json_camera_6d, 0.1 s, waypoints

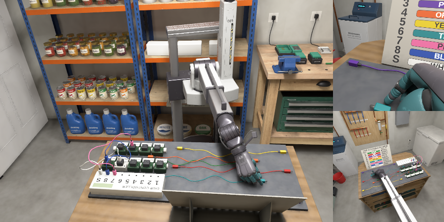R 394 288 1168, 63 70 35, -15 54 -82, 8, tips 16 28 122, 16 67 123, 7 36 86, -9 32 78, -18 32 70. Base. Camera 925, -7 -84 -54
{"arm": {"position": [0.394, 0.288, 1.168], "rotation": [0.766, -0.463, -0.447, -0.152, 0.545, -0.825], "gripper": 0.008, "thumb": [0.016, 0.028, 0.122], "index": [0.016, 0.067, 0.123], "middle": [0.007, 0.036, 0.086], "ring": [-0.009, 0.032, 0.078], "little": [-0.018, 0.032, 0.070]}, "base": [0.000, 0.000, 0.000]}

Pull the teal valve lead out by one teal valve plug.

{"arm": {"position": [0.394, 0.288, 1.168], "rotation": [0.766, -0.463, -0.446, -0.151, 0.545, -0.825], "gripper": 0.009, "thumb": [0.015, 0.028, 0.122], "index": [0.015, 0.067, 0.123], "middle": [0.007, 0.036, 0.086], "ring": [-0.009, 0.032, 0.078], "little": [-0.018, 0.032, 0.071]}, "base": [0.000, 0.000, 0.000]}
